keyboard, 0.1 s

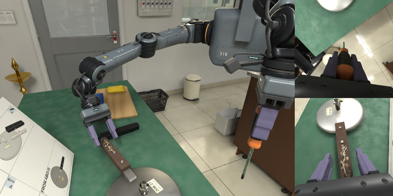R -148 420 503, 43 71 -56, -79 0 -61, 58. L 246 240 322, -5 100 -6, 43 8 90, 30. Base. Camera 499, 0 45 89, 100 0 0

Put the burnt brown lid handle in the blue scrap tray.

R> d2 f7 s1 L> x29
